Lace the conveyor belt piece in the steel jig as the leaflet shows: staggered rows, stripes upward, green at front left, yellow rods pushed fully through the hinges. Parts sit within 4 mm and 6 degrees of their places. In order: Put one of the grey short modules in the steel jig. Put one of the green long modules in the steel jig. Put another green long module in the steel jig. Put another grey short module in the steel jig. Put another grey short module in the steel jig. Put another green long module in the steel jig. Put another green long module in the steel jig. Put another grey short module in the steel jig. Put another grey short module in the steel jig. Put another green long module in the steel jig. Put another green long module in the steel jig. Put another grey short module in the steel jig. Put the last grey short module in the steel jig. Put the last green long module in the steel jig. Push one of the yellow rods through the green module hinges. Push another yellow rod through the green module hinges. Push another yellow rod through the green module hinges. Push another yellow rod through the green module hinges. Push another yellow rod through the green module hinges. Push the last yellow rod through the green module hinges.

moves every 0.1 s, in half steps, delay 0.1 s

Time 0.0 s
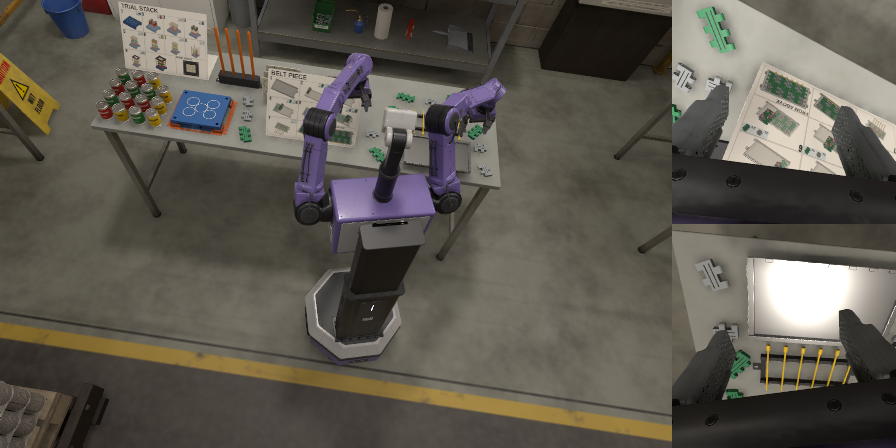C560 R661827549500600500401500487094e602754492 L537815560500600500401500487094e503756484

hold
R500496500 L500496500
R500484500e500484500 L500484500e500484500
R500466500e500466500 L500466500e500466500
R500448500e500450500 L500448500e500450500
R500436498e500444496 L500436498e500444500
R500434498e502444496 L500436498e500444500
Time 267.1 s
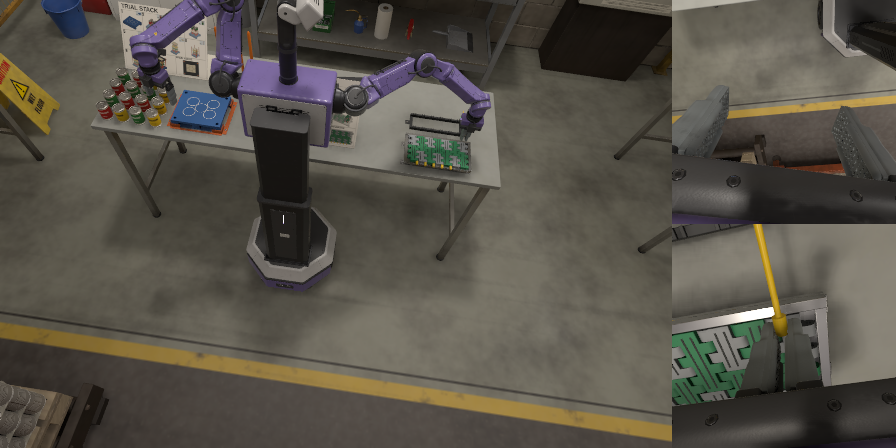C560 R670868575501600501599499487010e599769578 L356803551500600500591500458094e423726596

R476500366
R476500368
R476500366
R476500368e514498454
R476500366
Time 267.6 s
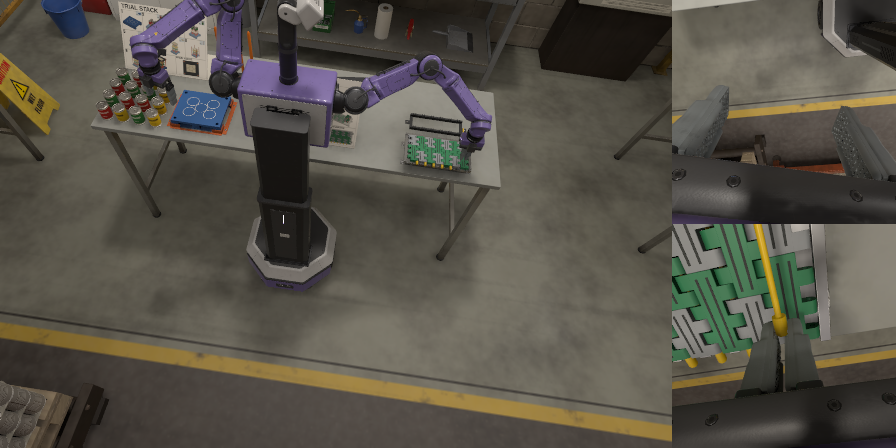C560 R666868546501600500599499487010e601763568 L356803551500600500591500458094e423726596

R476500366
R476500368
R476502368
R478504368
R478516372
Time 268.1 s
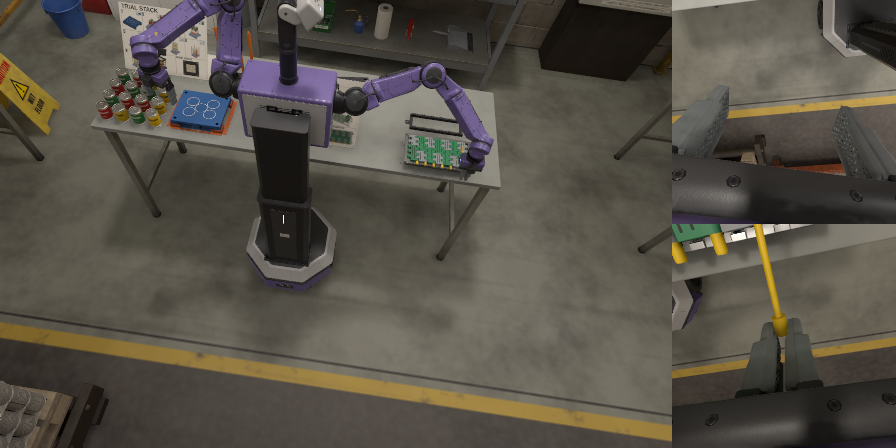C560 R661868518500600500599500487010e604765557 L356803551500600500591500458094e423726596

R478528382
R484544418
R492556456498500500500
R498552488
R500538506
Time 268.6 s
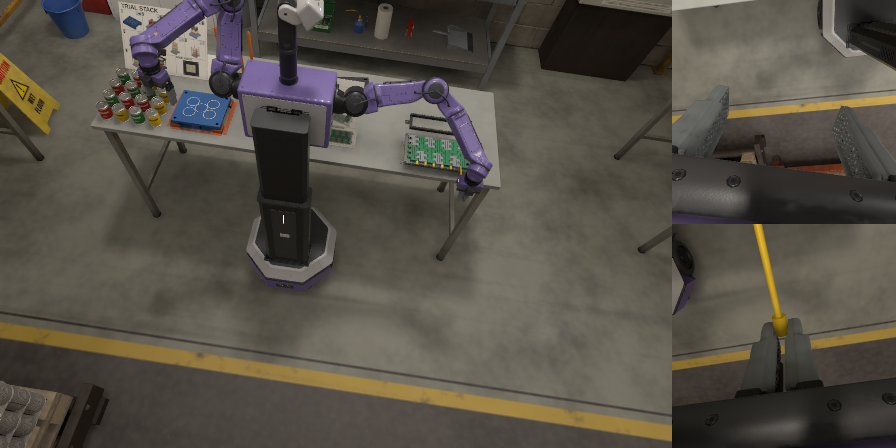C560 R657876497500600500599500487010e608774545 L356803550500600500591500458094e423726596

R502520508
hold
hold
hold
hold
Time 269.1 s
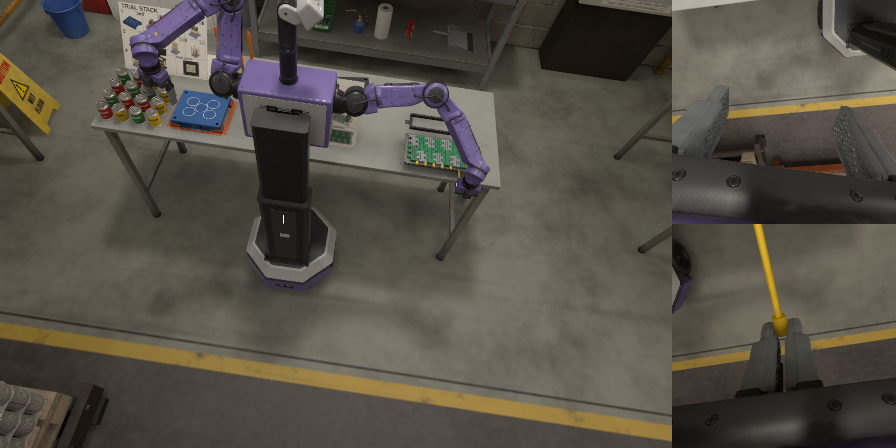C560 R657879497500600500599500487010e608776545 L356803551500600500591500458094e423726596

hold
R500500504
R500498508
R500498510
R502498512
R502500514
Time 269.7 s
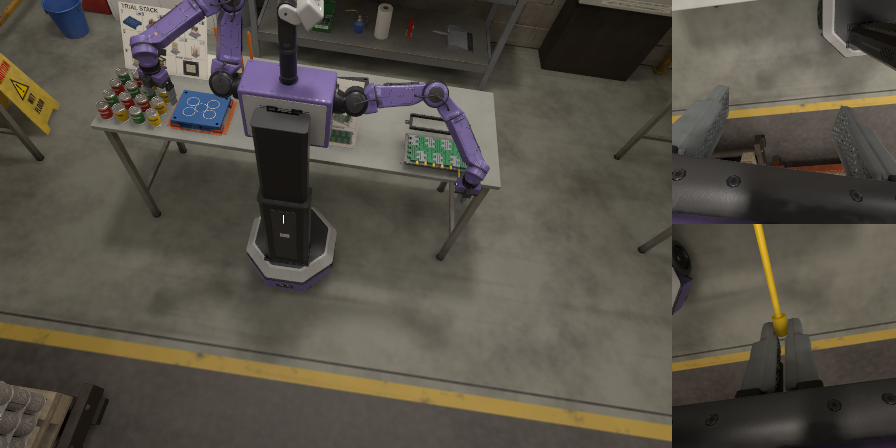C560 R657879499500600500599500487010e608775545 L356803551500600500591500458094e423726596

R502500514
R502500512
R502500510
R500500510
R500500512
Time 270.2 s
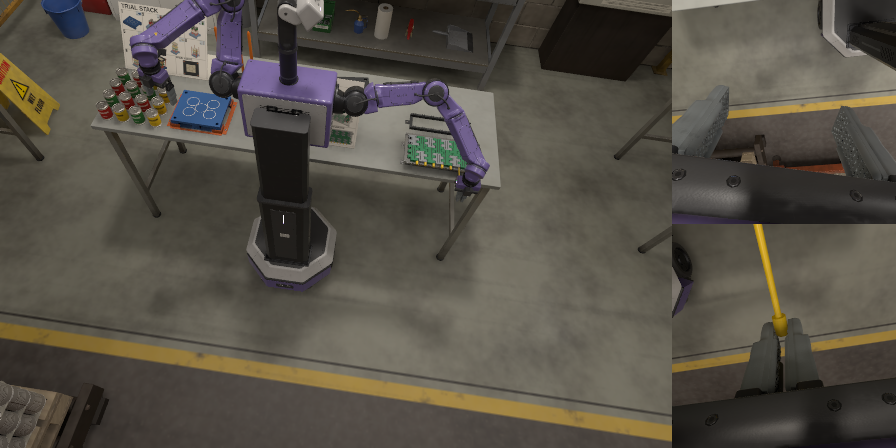C560 R658879501500600500599500487010e608774546 L356803551500600500591500458094e423726596

hold
hold
R500498502
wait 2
R500500500
R500500504
R502500520
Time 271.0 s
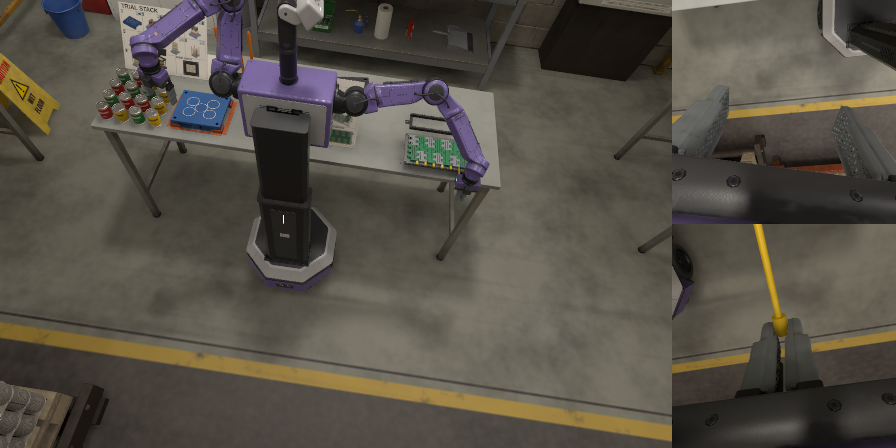C560 R658879503500600500599500487010e608774547 L356803551500600500591500458094e423726596

R506500540
R508500558
R510498566
R508500568
R508500568
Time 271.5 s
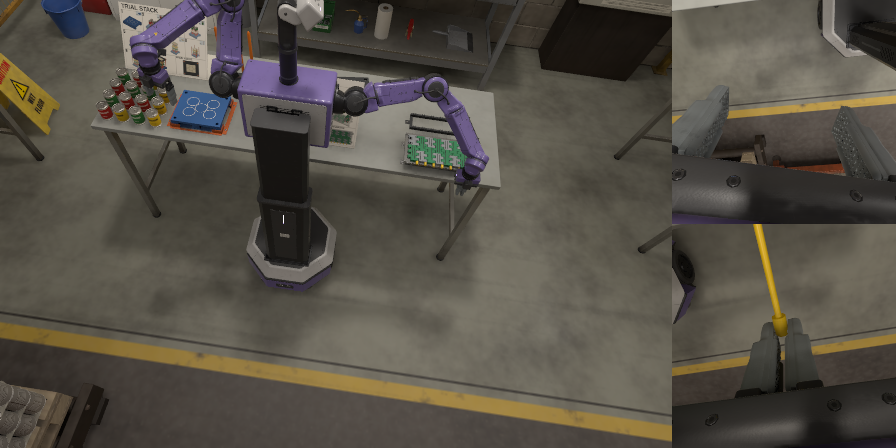C560 R659879511500600500599500487010e607771550 L356803551500600500591500458094e423726596

R508500568
R508500568
R508500568
R510498568
R508498562
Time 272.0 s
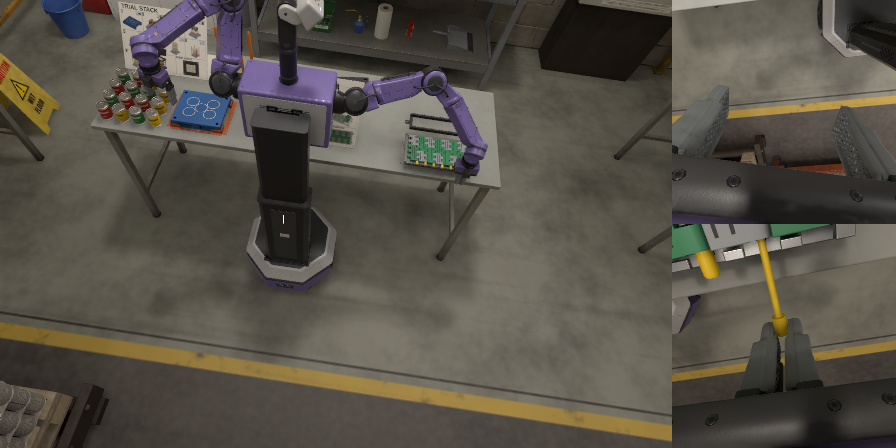C560 R661879525500600500599500487010e606769556 L356803551500600500591500458094e423726596

R508498554
R504500540
R504500528
hold
hold
